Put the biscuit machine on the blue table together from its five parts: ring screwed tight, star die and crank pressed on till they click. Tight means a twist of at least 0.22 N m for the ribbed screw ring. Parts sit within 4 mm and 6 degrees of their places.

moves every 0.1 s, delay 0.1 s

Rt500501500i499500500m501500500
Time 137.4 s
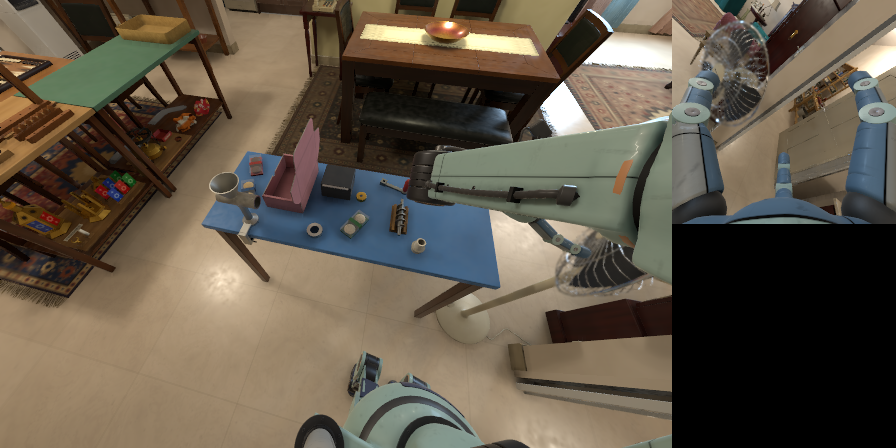C557 R600570306599507489492468406142t500418647i571541647m429541647e550510246

R495504502502501501500t500512500i490494500m510494500
R488509506505502501500
R480517512510504502500t500510499i491495499m509495499
R473524517515506504500t500507499i491495499m509495499
R467530521521508506500t500506500i490495500m510495500
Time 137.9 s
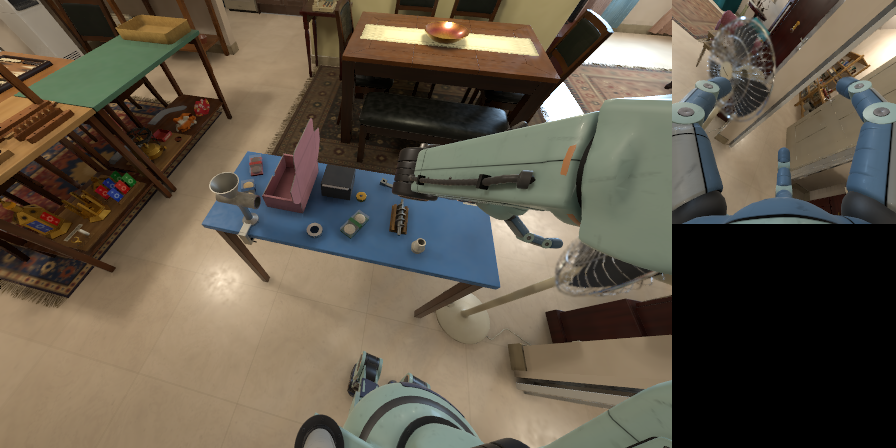C557 R593576310598511486489478403121t500431647i559534647m441534647e548512252

R462534522526509508500t500505500i490494500m510494500
R458534521527509508500t500506500i489494500m511494500
R456532518527508508500t500507500i490494500m510494500
R453532515528507509500t500508500i490494500m510494500
R451531513528507511500t500508500i490494500m510494500
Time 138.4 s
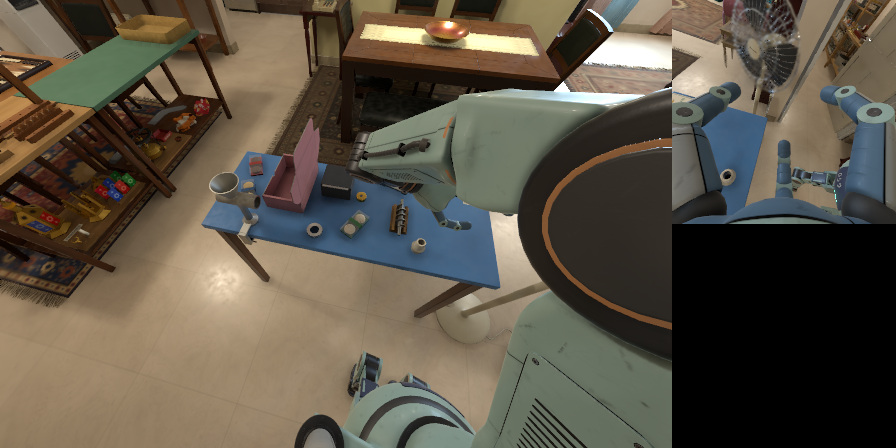C557 R571594320592533481473523406091t500441647i544526647m456526647e540520266

R452530511526506511500t500509500i490494500m510494500
R450529510526505512500t500509500i490494500m510494500
R450528509525505513500t500511500i490494500m510494500
R450528509524505514500t500512500i490494500m511494500
R451528509523505514500t500512500i494497500m506497500
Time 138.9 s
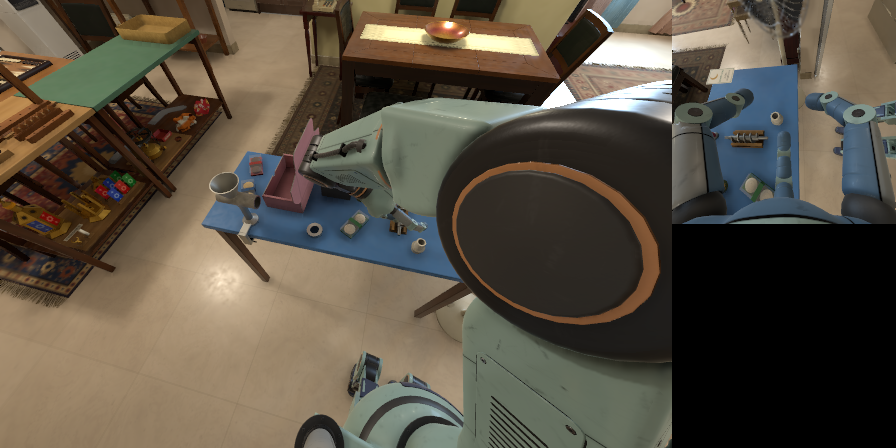C557 R543611327581558494455556430059t500456647i529517647m471517647e530523269

R449528508524505515500t500512500i495497500m505497500
R450527508523505516500t500512500i496498500m503498500
R449528508523505518500t500505498i492495497m508495497
R451528509521506518500t500519492i473484486m527484486
R450528510521507519500t500507498i491495497m509495497
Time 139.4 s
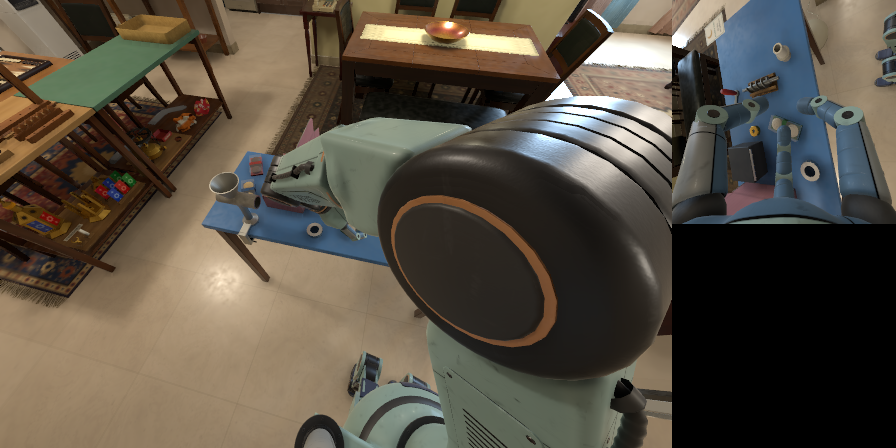C557 R514627332562577517432563463032t500472645i519511645m481511645e522525268

R451528511520507519500t500517494i483490490m517490490
R451529511519508519500t500493505i515509507m485509507
R452530512518509519500
R453530514518510520500t500489505
R454530517517511520500
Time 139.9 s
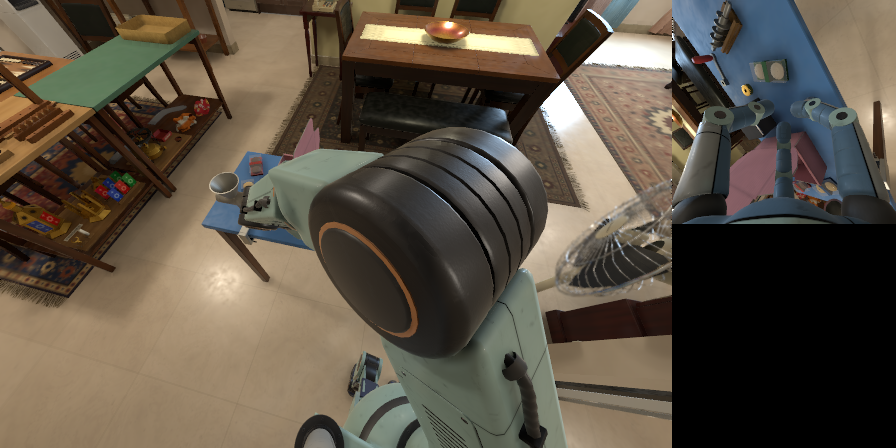C557 R486643338538584538410542496027t500477646i518510645m482510645e512531269

R455531519515513521500
R456534522514516522500
R461535526513518522500
R468536530511520522500
R477536533509521522500
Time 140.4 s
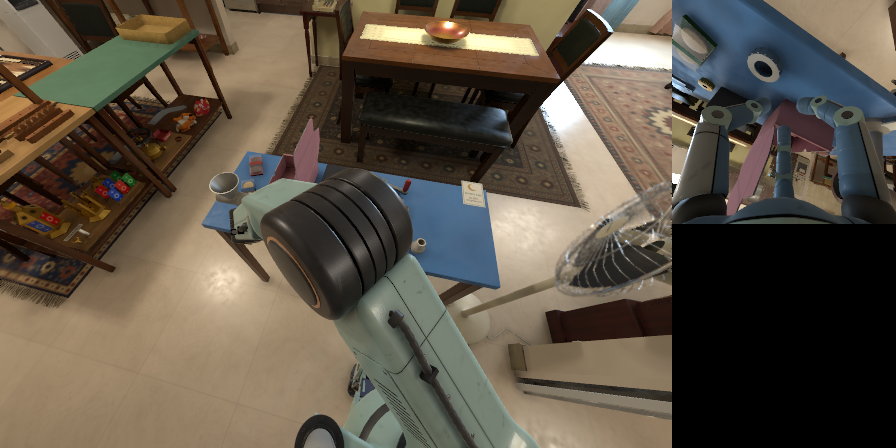C557 R462661350519583552405502531034t500475647i522513646m478513647e500546276

R489531532507520519500
R499526527505519515500
R503518519503514510500
R504511511502508506500
R502506505501504503500
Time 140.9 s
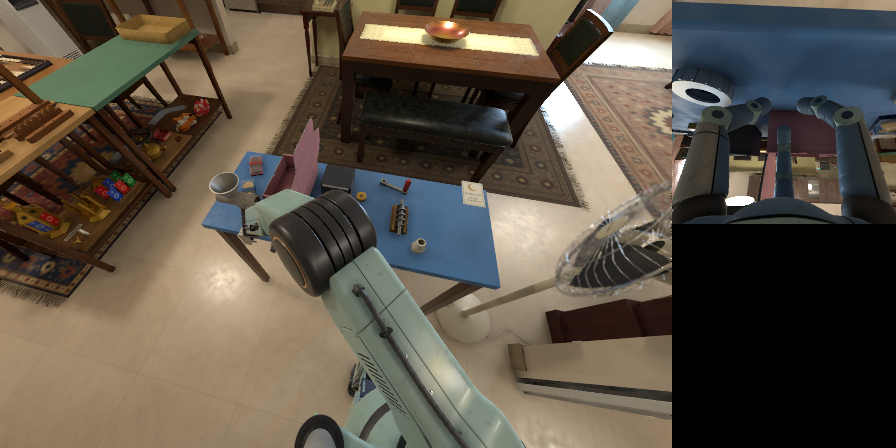C557 R458675363513583554424474559034t500475647i522513646m478513647e496563284

hold
hold
hold
R502500505
R504500510
R507500513
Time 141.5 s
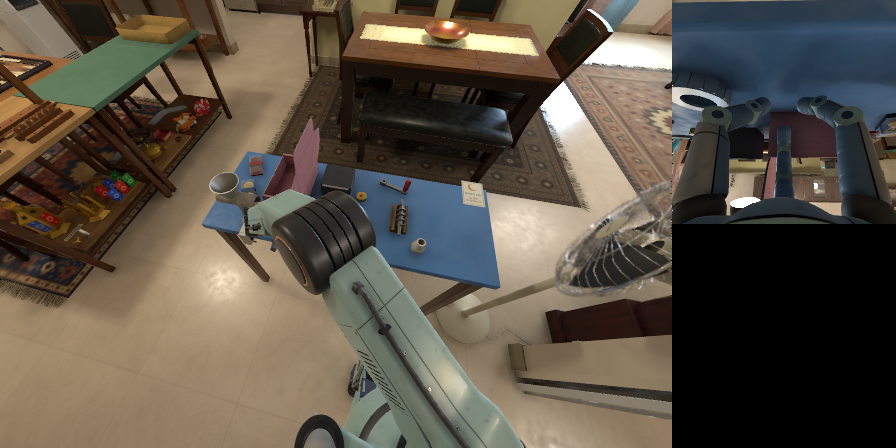C557 R459677365513583554425472561034t500475647i522513646m478513647e496565285

R511500514
R514500514
R515500513
R515500513
R515500513
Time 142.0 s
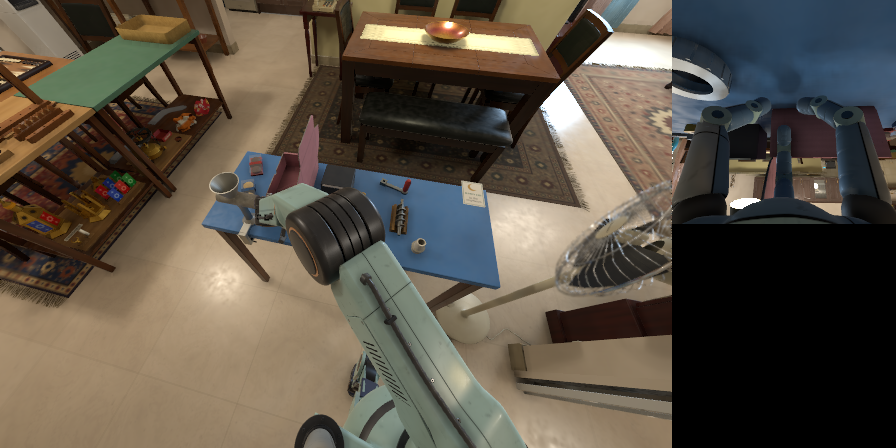C557 R465676372513583554425472561034t500475647i522513646m478513647e500566289

R513500511
R511500510
R509500508
R506500505
hold
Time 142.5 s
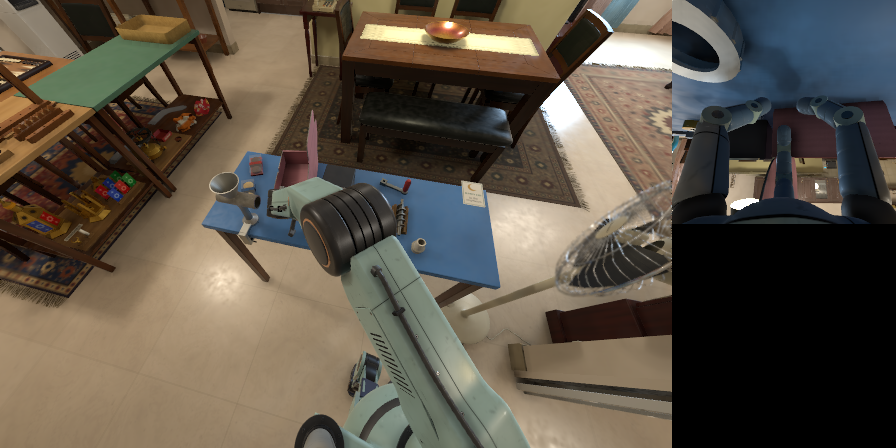C557 R471677377513583554425472561034t500475647i522513646m478513647e504567291

hold
hold
R499498497t500488500i510506500m490506500
R498495492t500479500i519511500m481511500
R496488484
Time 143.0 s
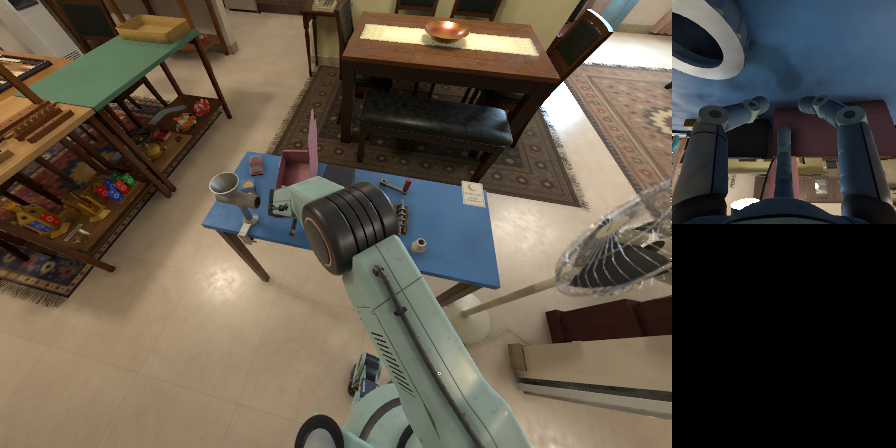C557 R472676377513583554425472561046t500468647i526515647m474515647e504566291

R494482475
R493473465500500501500i504502500m496502500
R494465458499501502500
R498458458496502505500
R506455462493502509500
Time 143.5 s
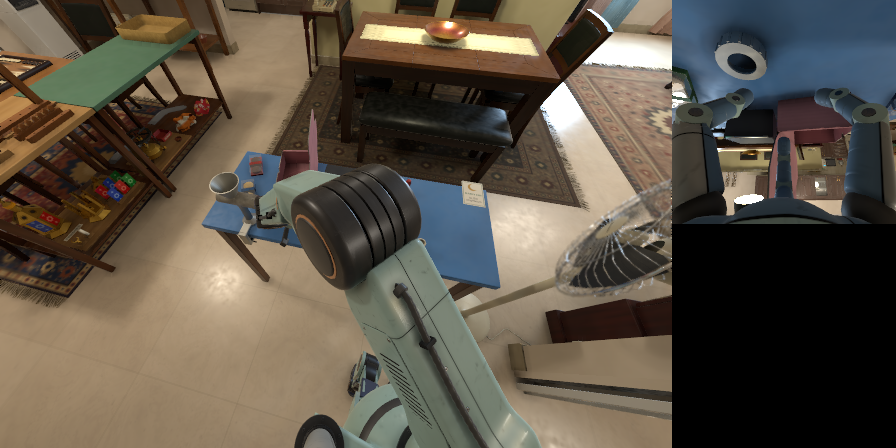C557 R468662360511584554426471561077t500454647i540523647m460523647e504550283

R525457474491504512500
R542463488489507514500
R553473499490508513500
R559483505492509510500
R561491506493510507500
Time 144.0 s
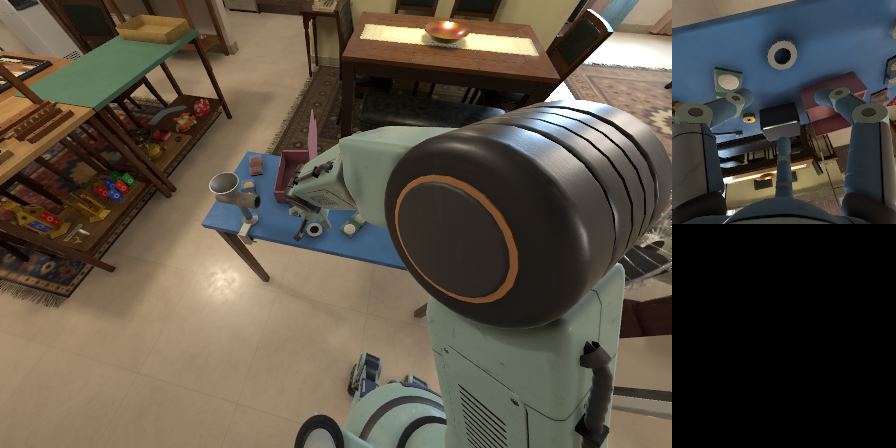C557 R487643351496592540441466573077t500454647i540523647m460523647e524528272

R561496505495510505500
R563499503496510503500
R562501500496510502500
R560502497497511501500
R561504495497511500500
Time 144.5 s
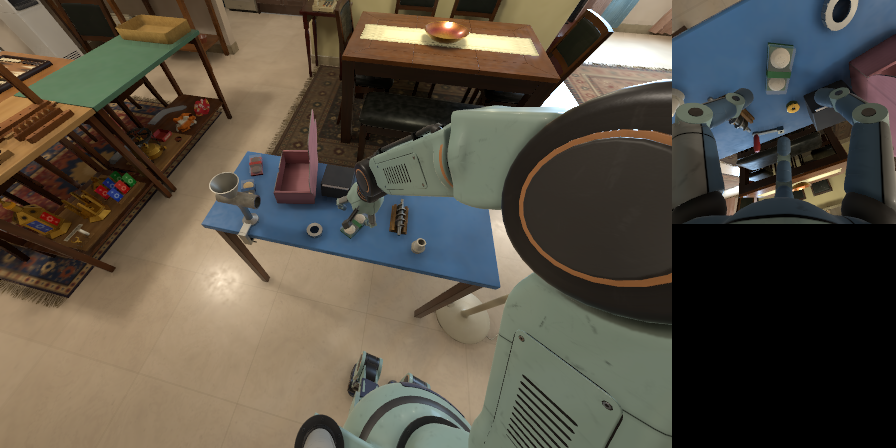C557 R521641353496594533458468585077t500454647i540523647m460523647e541523270

R560505493497511499500
R561505490497512499500
R560505489496511498500
R558505488496510498500
R556504488497509498500
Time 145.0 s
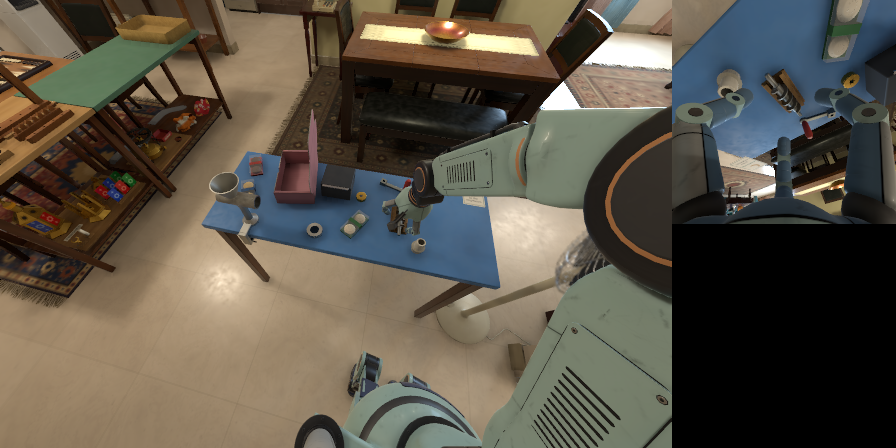C557 R555644348503596527477474594077t500454647i540523647m460523647e553521269

R551502488498506499500
R544499491
R533497494
R521496497
R511497498
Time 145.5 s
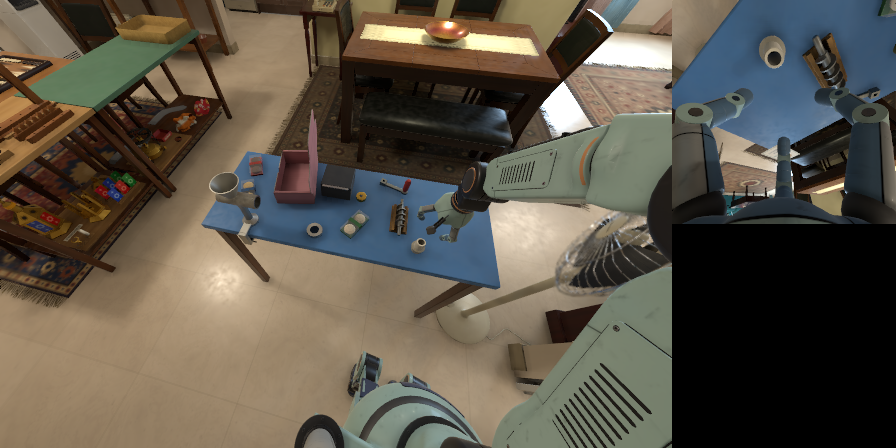C557 R578644343505597525483476596077t500454647i540523647m460523647e562521267

hold
R501500500
hold
R500500500
hold
B500503500
B501508500
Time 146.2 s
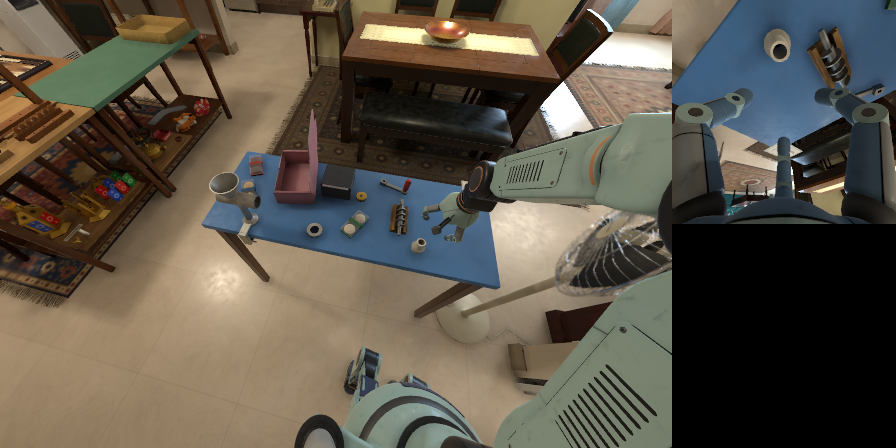C557 R580644342506597525483477596077t500454647i540523647m460523647e563521266

B503514500
B504520500
B504526500
B504529500
B505532500
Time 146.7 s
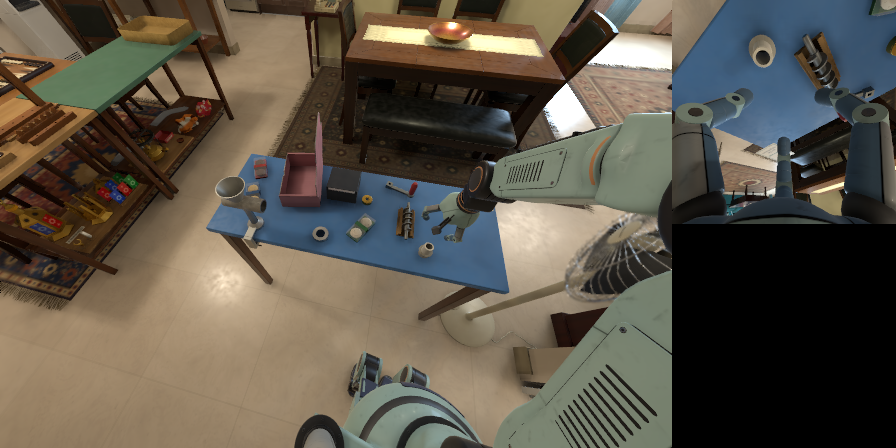C557 R580644342506597525483476596077t500454647i540523647m460523647e562521266

B505534500
B505535500
B506535500
B506534500
B505533500
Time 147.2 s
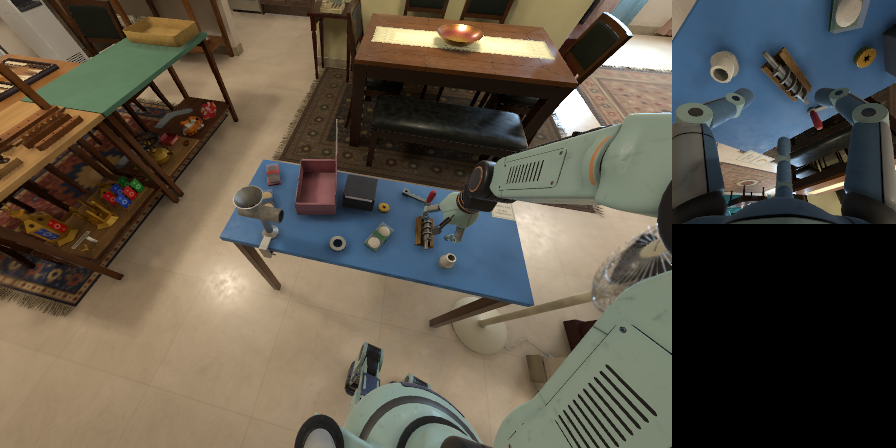C557 R580644342506597525483477596077t500454647i540523647m460523647e563521266

B504531500
B504526500
B504521500
B503516500
B501511500
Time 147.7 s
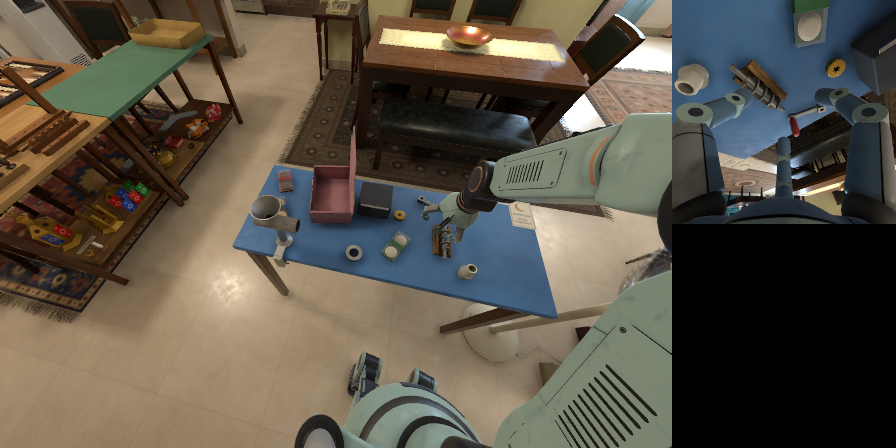C557 R580643342506597525483477596077t500454647i540523647m460523647e563521266

hold
hold
hold
hold
hold
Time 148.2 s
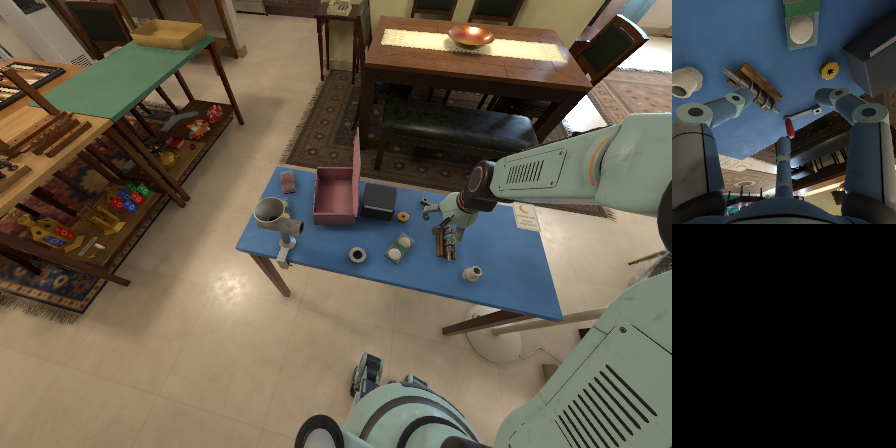C557 R580644342506597525483476596077t500454647i540523647m460523647e562521266

hold
hold
R506504498
R514509496
R522513494497501500500
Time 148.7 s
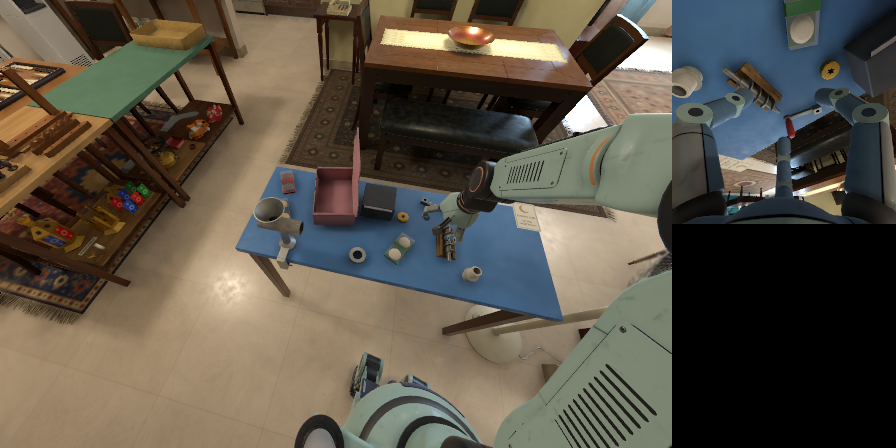C557 R581644342506597525483477596077t500454647i540523647m460523647e563521266

R529515492494501499500
R531518492491501500500
R530520493489501502500
R523521495488501504500
R514520497489501504500
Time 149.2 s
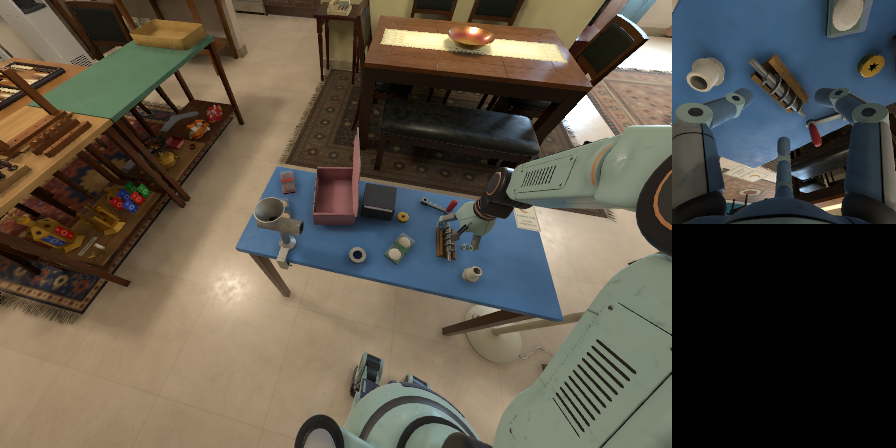C557 R596653338505599512485488598077t500454647i540523647m460523647e571528273

R506515499493500503500
R502509500496500501500
R501504500
hold
hold
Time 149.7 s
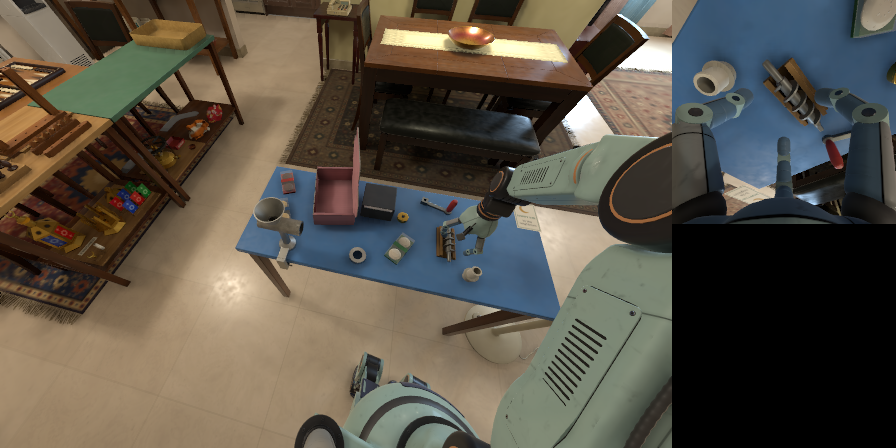C557 R600660336500600500486500599077t500454647i540523647m460523647e575535279

Rt500510500i491495500m509495500
Rt500512500i483490500m518490501
Rm518490500
Rm515491500
Rm508495499
Rt500501500
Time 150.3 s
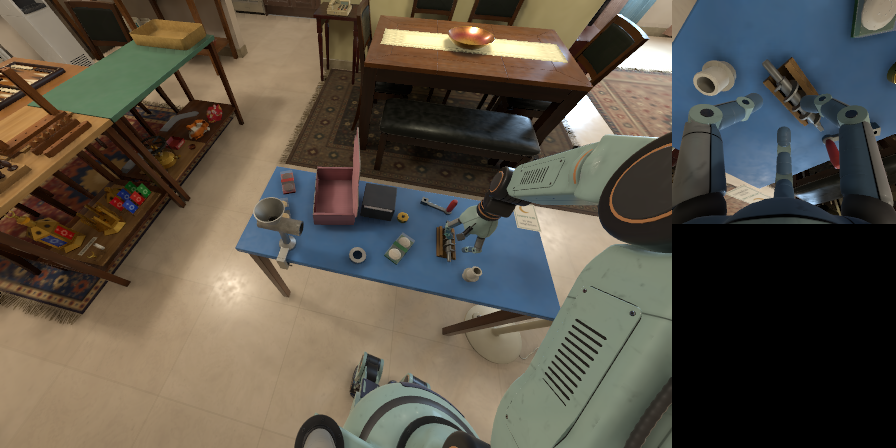C557 R600660336501600500486500599044t500465647i525514647m477513647e575535279

hold
hold
Rm501500500
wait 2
R500506502
R499512503
R499517504
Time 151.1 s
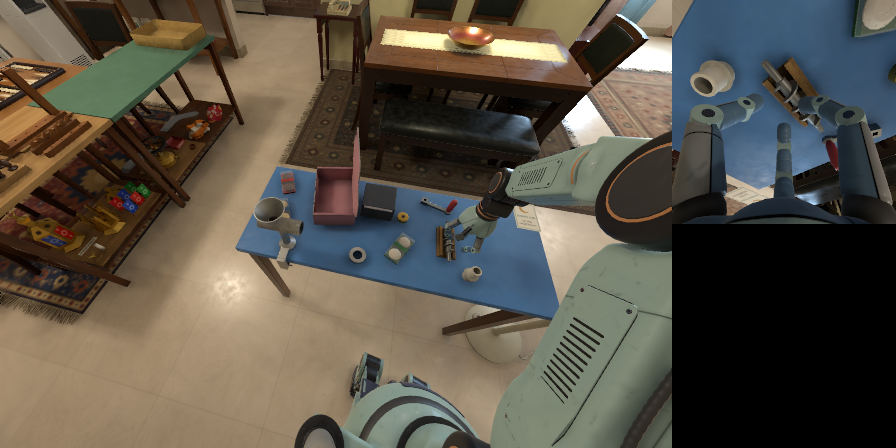C557 R600662337501600500486500599039t500466647i523513647m482511647e575536280

R500520503
R501520501
R500519500
R500516500
R500513500
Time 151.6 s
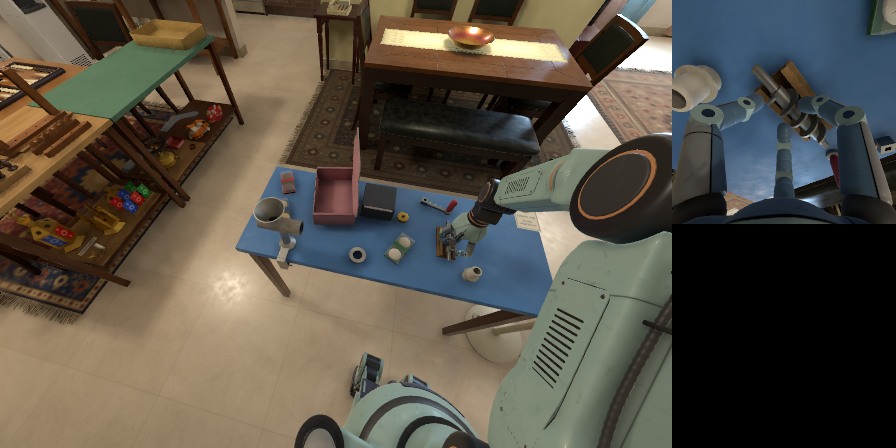C557 R599672338500600500486500599039t500466647i523513647m482511647e577542284

R500508500
R500505500
R500502500
R500501500
hold
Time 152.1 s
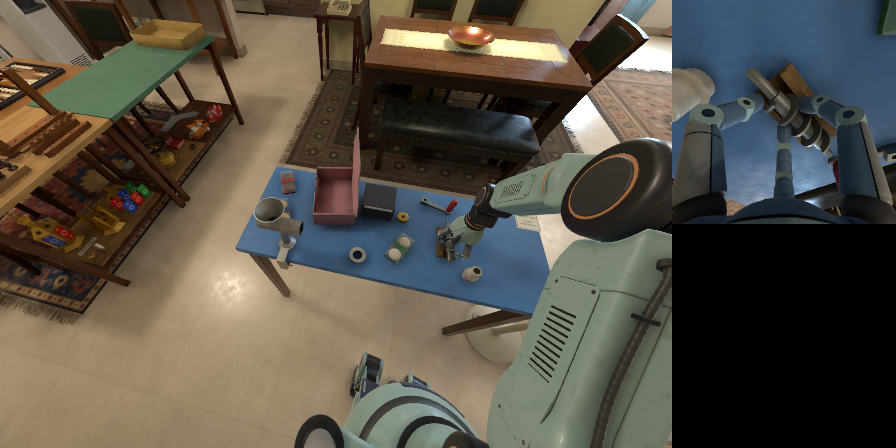C557 R599675338501600500486500599039t500466647i523513647m482511647e578545286

hold
Rt500506500i495498500m505497500
hold
Rt500506500i495497500m505497500
Ri495497500
Rt500516494i481489490m519489488
Rt500530484i466480473m535480470
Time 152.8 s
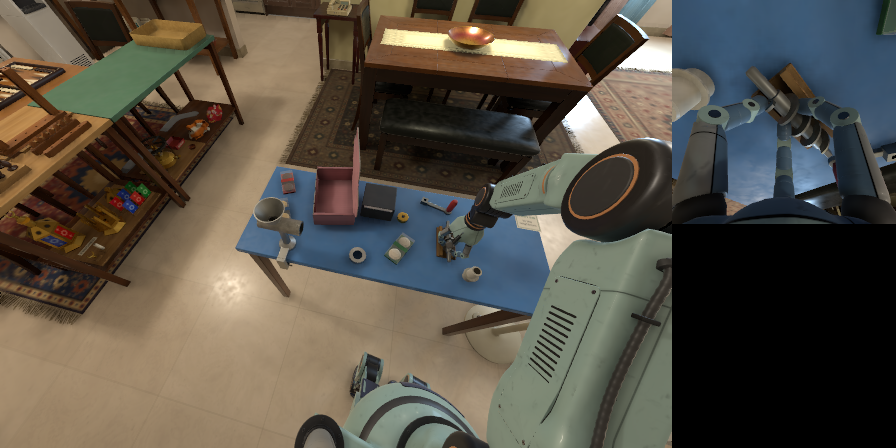C557 R600675338501600500486500599030t500471647i519512647m485509648e578545286

Rt500540474i457475456m542475453
Rm541475455
Ri459476459
Ri459476460
hold
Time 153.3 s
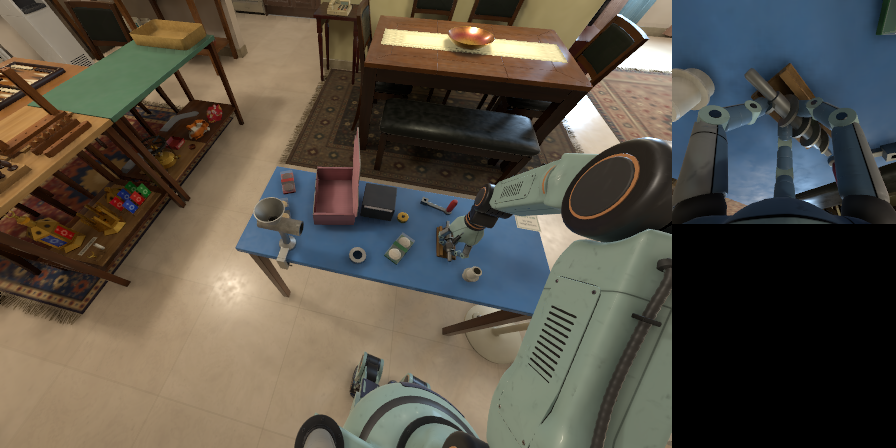C557 R599675338501600501486499599024t500474646i517510645m488509646e578545286

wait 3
R500500500499500501500
hold
Rt500537476m541474454
hold
hold
R500497500
R500492500
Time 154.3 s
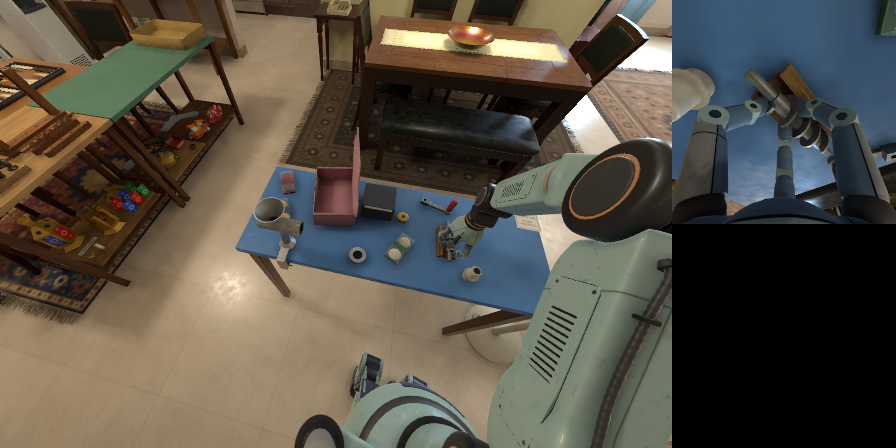C557 R599675338500600500486500599024t500474646i517510645m488509646e578545286

R500481500
R498470499501499500500
R489460497504493499500t500536477m540472454
R477455495506486497500
R464459492508481496500
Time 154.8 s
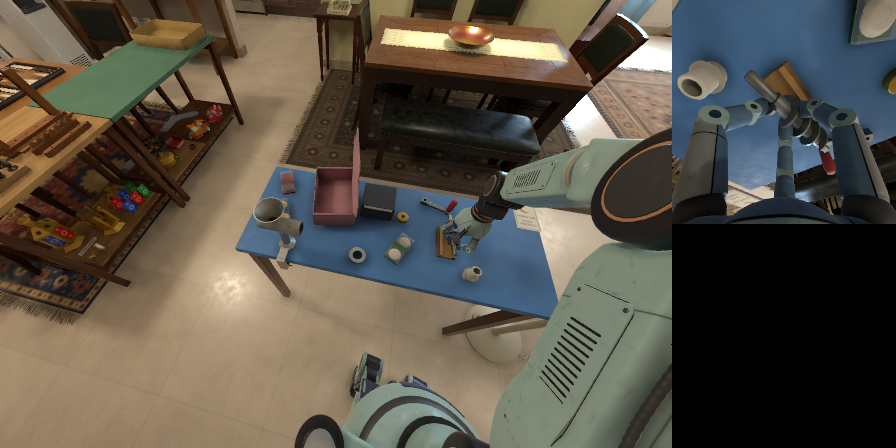C557 R596661337501600504479496598024t500475645i516511645m488509646e574536280

R454466489508479496500
R448474486507478496500
R447481486506478497500
R446487485505477497500
R445491485503477497500
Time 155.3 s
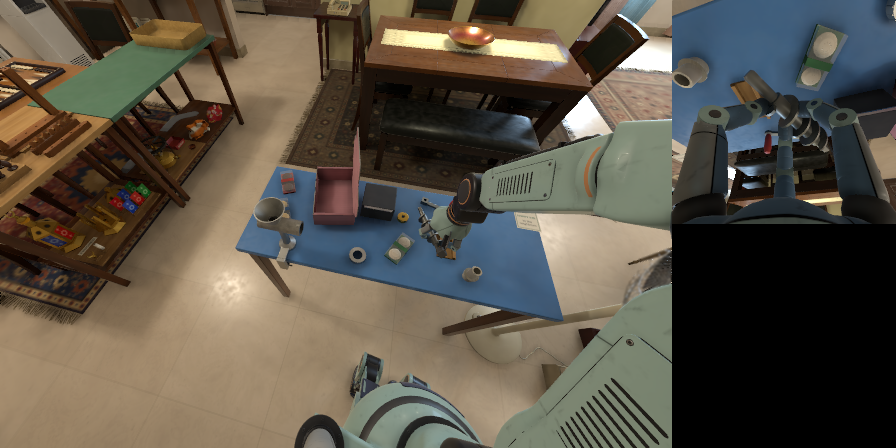C557 R570645331504598519441487580024t500475645i516511645m488509646e560519263

R443495487501477498500
R443499489499478499500
R442502491497479500500
R442504494496480501500
R442505497495481502500
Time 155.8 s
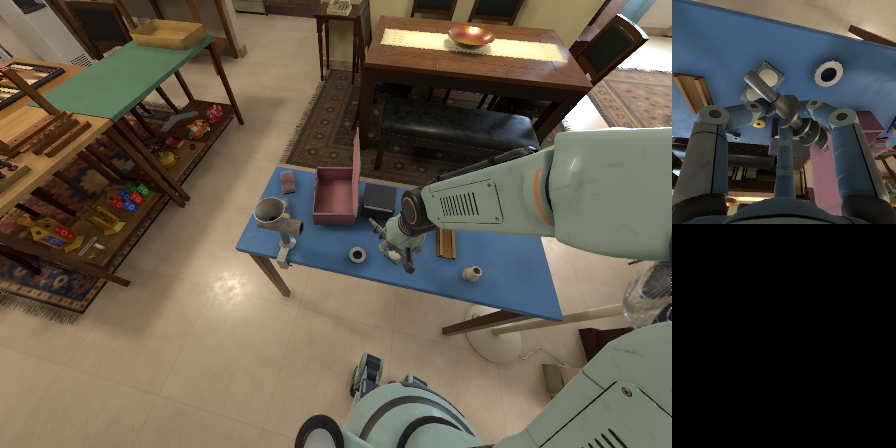C557 R539644325500598519414491550024t500475645i516511645m488509646e550515258

R442506499493482503500
R446506503493484504500
R450505505493486504500
R459503506495490504500
R468502505496493504500
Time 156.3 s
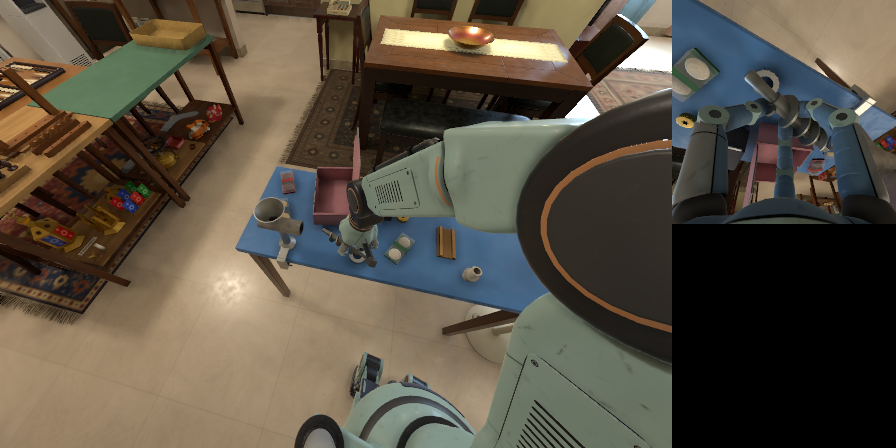C557 R509648325492600506403491523024t500475645i516511645m488509646e539520266

R479501504
R488500503m539471453
hold
hold
hold
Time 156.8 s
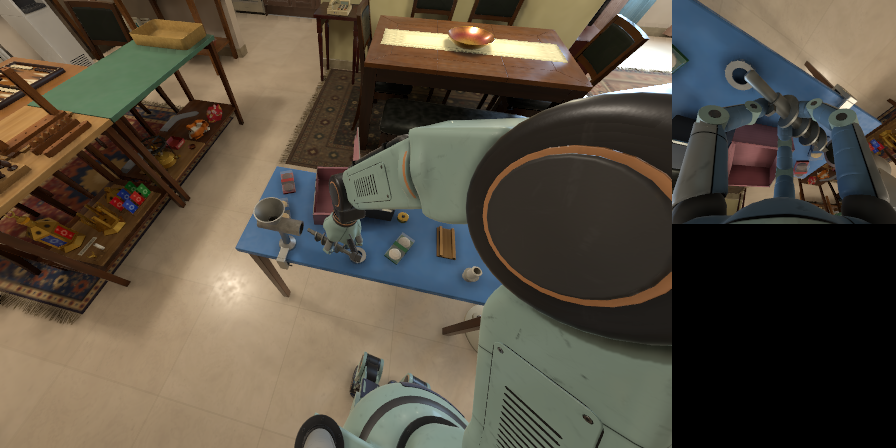C557 R501648326490599503402489519024t500475645i516511645m488508646e535523269

R500499500
R500499501500499501500
R501499505500494501500
R502499510500489500500
R501499513501486500500
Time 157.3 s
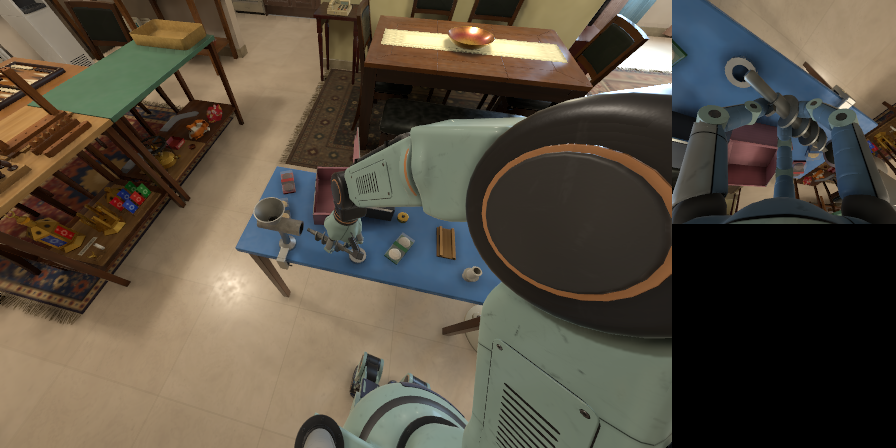C557 R501648328489599502401489513024t500475645i516511645m488508646e535523270

R499500513501486501500
R495499512500487501500
R491499512500488501500i460476461
R487499511500491501500
R485499509501494500500
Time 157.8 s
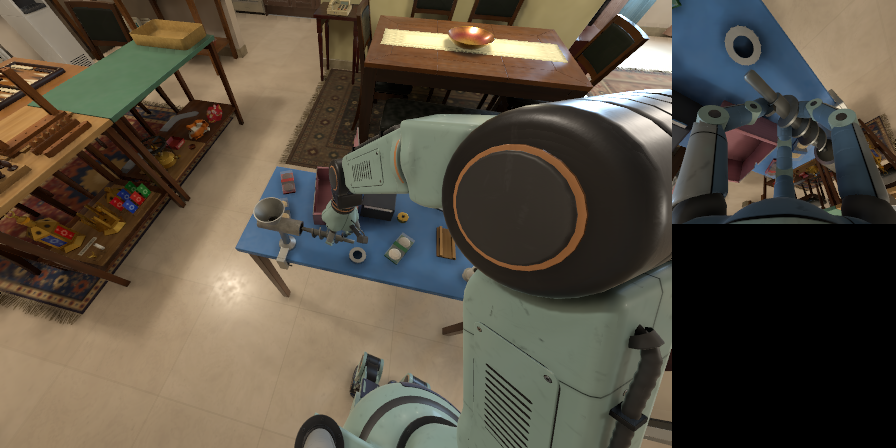C557 R499648335488599500401488489024t500474645i516511645m487508646e534527274

R485499507501496500500
R486499505
R486499504500499501500
R486499503
R486498503
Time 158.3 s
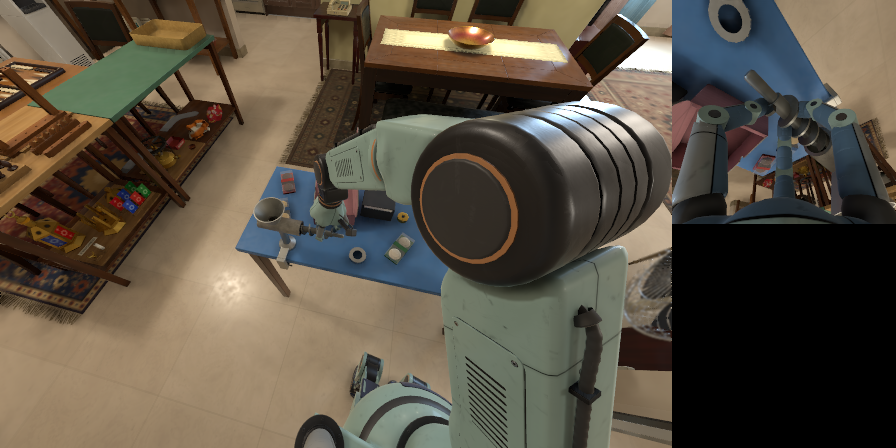C557 R491648338488599500402488483024t500475645i515511645m487508646e530530277

R485499503
R484499503
R484499503
R488498504t500536478i461476462
R492499502
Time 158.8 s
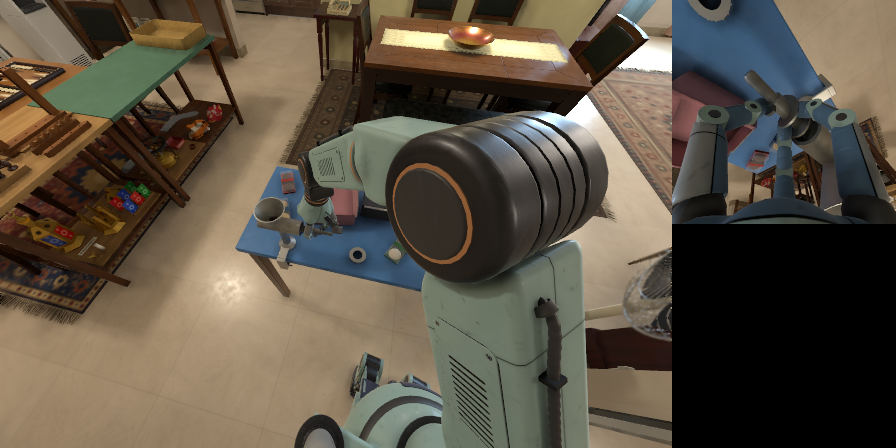C557 R482648339488599500402488483024t500474645i516511645m487508646e525533278

R495499501m540472451
Rm540472452
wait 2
R501500500t500520491i477486485m525482481
R501500500500501500500t500499500i499500500m501500500
Rt500498500i501501500m498501500
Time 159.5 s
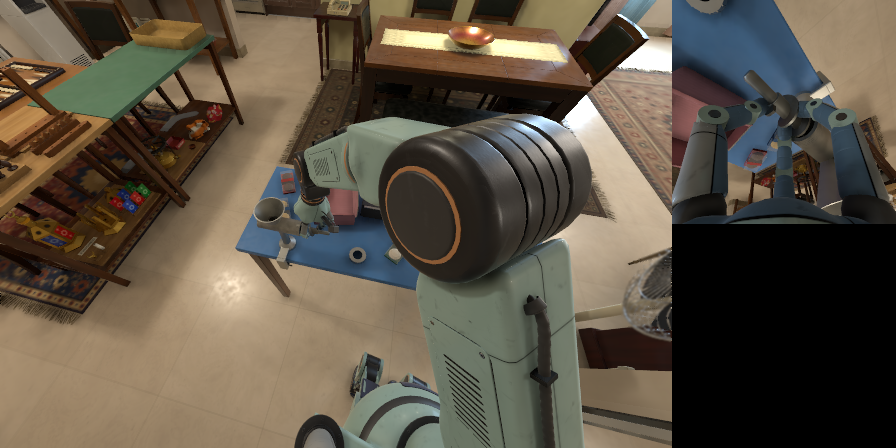C557 R481648340487599500402488483024t500474645i516510645m487508646e524534279

R500499500500499500500t500497500i503502500m497502500
Rt500492500i509505499m487507499
R500499500t500490501i511506500m483509500
R500495500t500493501i509504501m484508500
R501491500t500500501i504502501m488507500
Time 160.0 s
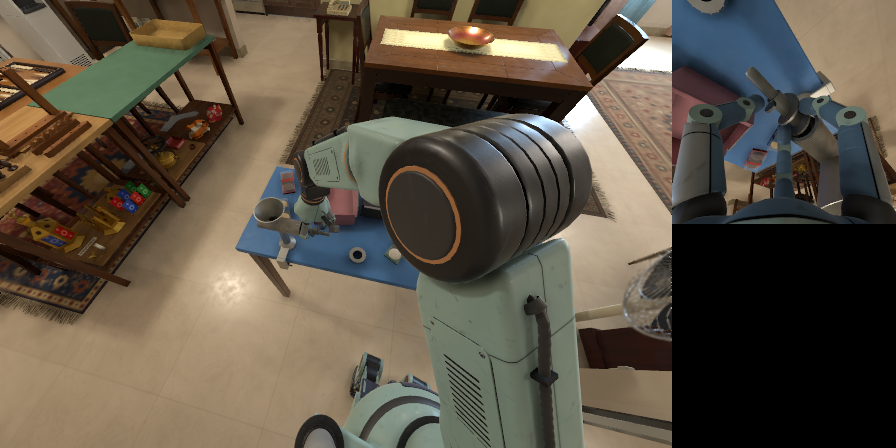C557 R481648340488599500402488483044t500465646i524515646m477513646e524534279

R502487499500501500500t500505500i501500500
R506485499499503500500m501500500
R515488497499510501500m504498500
R524494495498517501500m505498500
R524501493497520502500
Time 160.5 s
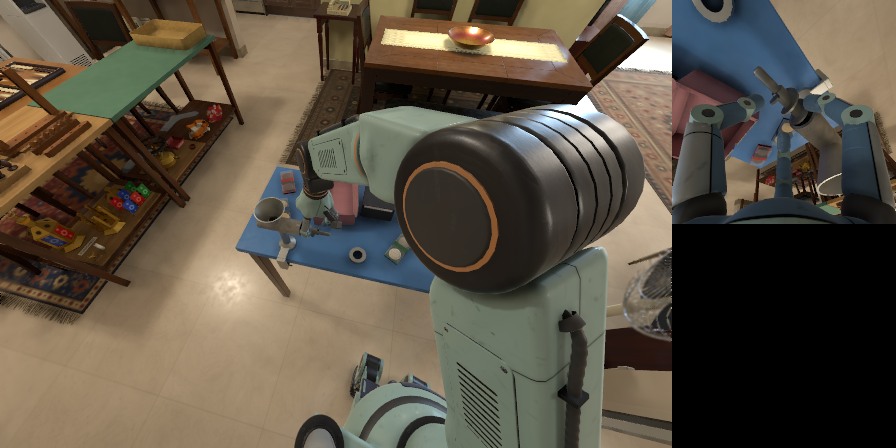C557 R484642339487599500401487490052t500467646i528517646m468518646e527530276

R519506493497519502500
R512508494498515501500
R505508495499509500500
R501505497499505500500
hold
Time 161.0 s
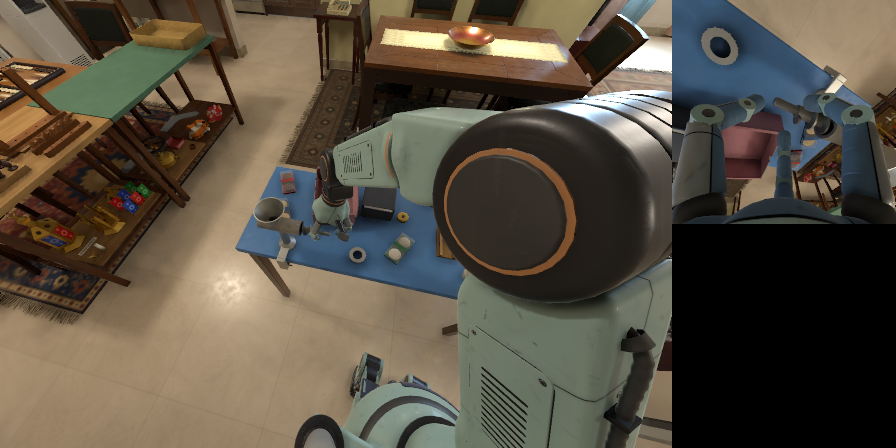C557 R493644336484599500403485520050t500467646i528517646m471517646e532527274

R500500500500500500500
hold
R500501500t500505500i496497500m504497500
R500504500t500511500i491494500m509494500
R500506500t500511500i491494500m509494500
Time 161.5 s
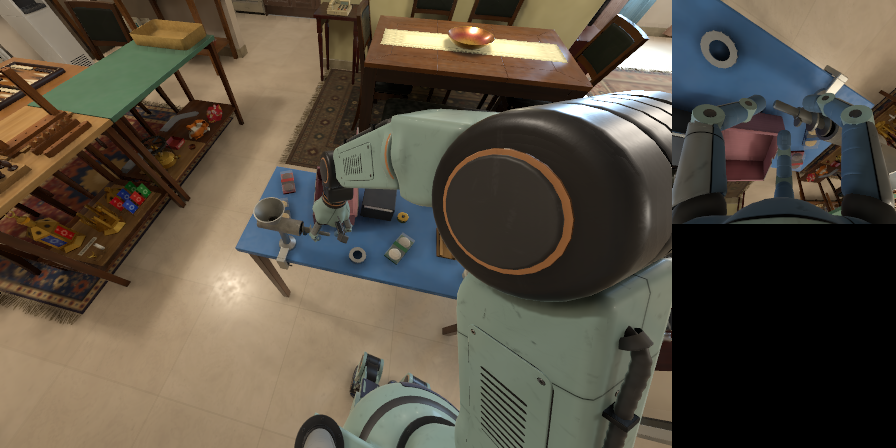C557 R493645336484599500404485521045t500470646i527515646m473516646e532527274

R500508500t500503499i496498499m504498499
R499509500t500513495i484491493m516491493
R499507500t500504498i494497498m505497498
R499505501t500514494i483490491m517490491
R498502501t500521489i477487483m523487484
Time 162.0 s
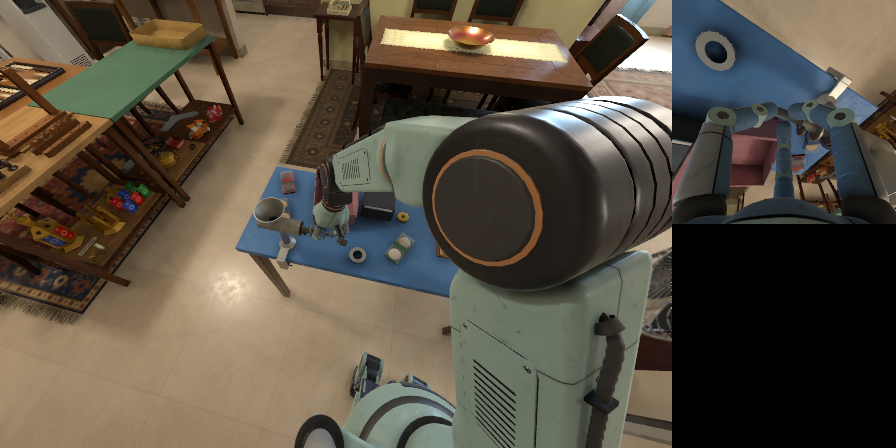C557 R492649336484599500404485521015t500483644i512507643m487507643e531529276

R495501501t500519489i479488484m521488485
R492500501t500510495i486494492m513495493
R490499502t500500501i494500498m506501498
R487498503t500495502i499504501m501505501
R486498503t500494503i502506502m499506502
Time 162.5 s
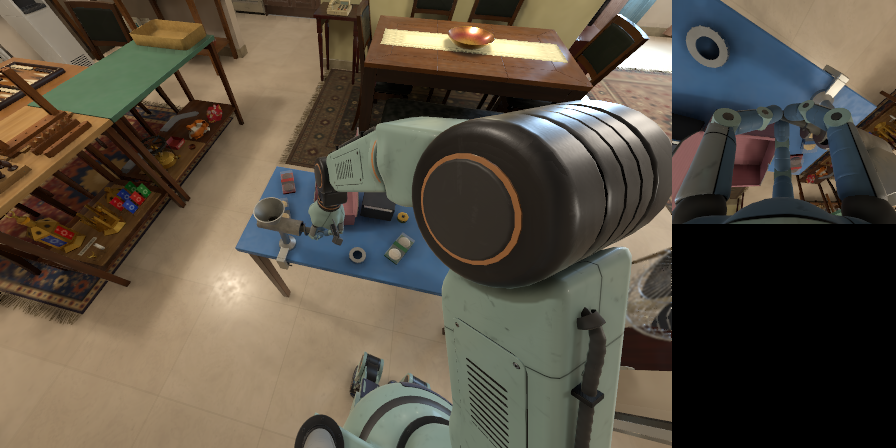C557 R489649337484599500403485521006t500489643i510503641m489503641e530530277

R485499503t500494502i503506502m497507502
R485499503t500493503i508505505m492505505
R490500502t500495502i509504505
Rt500497502i506502503m495501503
Ri502500500m499500500
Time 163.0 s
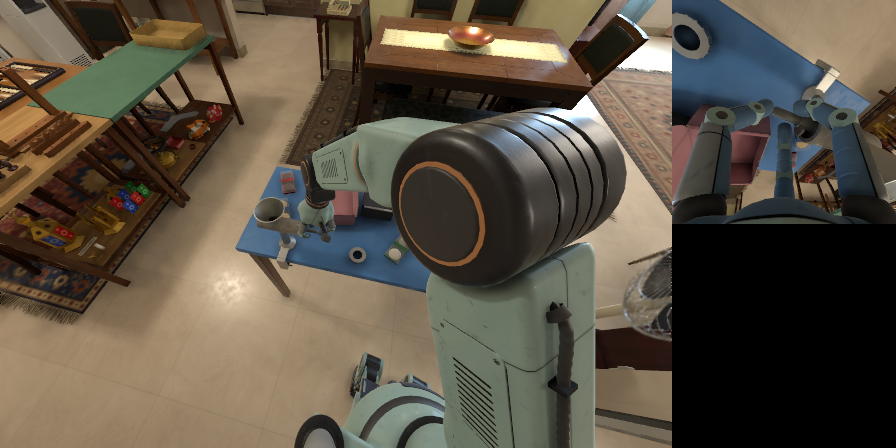C557 R482649338484599500403485521027t500478647i518511647m482511647e526532278

hold
R500500500t500501500i499499500
Rt500501499
Rt500501499
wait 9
R498499501t500492500i508505499m492504500
R496499501t500480500i518511499m482510500
R490498502i517510500
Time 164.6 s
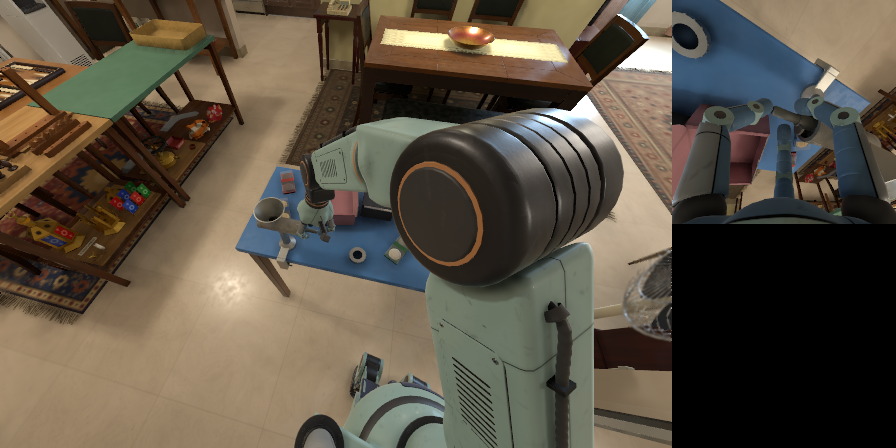C557 R482648338484599500404485521034t500474647i521512647m478513646e526532278

R484498504
R481498505
R481500504
R481500504
R482500504t500502500
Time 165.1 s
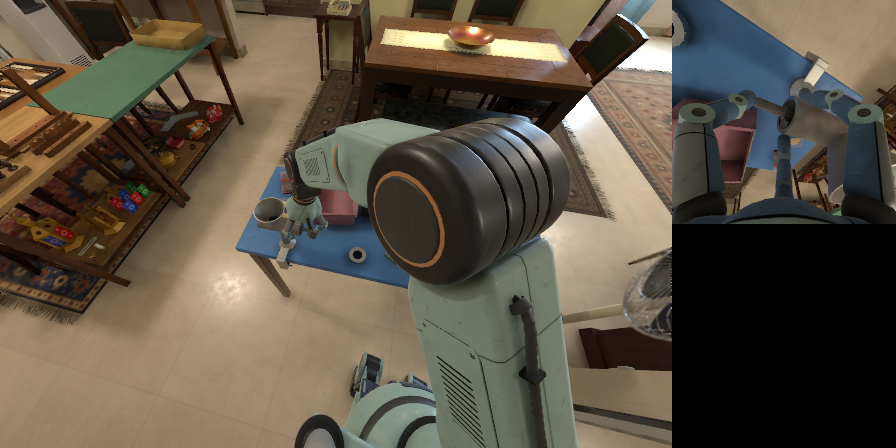C557 R473648340484599500404485521068t500457647i536521647m464521646e522535279

R486500504
R490500503
R495500501t500503500
R498500500t500503499
hold
